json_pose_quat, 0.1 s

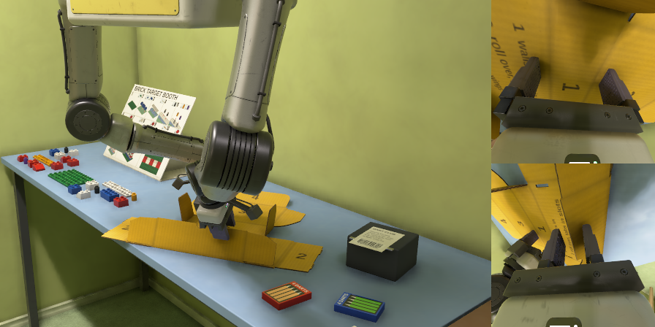R 181 -11 67, 48 11 -87, -85 -21 -49, 30. L 314 117 15, 0 0 -100, 97 24 0, 94. Base. Camera -772 -730 556, 79 55 -27, 57 -82 1
{"right": {"position": [0.181, -0.011, 0.067], "rotation": [0.198, -0.762, 0.596, -0.158], "gripper": 0.030}, "left": {"position": [0.314, 0.117, 0.015], "rotation": [0.000, 0.618, 0.787, 0.000], "gripper": 0.094}, "base": [0.000, 0.000, 0.000]}

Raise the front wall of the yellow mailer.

{"right": {"position": [0.201, -0.007, 0.051], "rotation": [0.202, -0.761, 0.596, -0.159]}, "left": {"position": [0.312, 0.117, 0.006], "rotation": [0.000, 0.619, 0.785, 0.000]}}
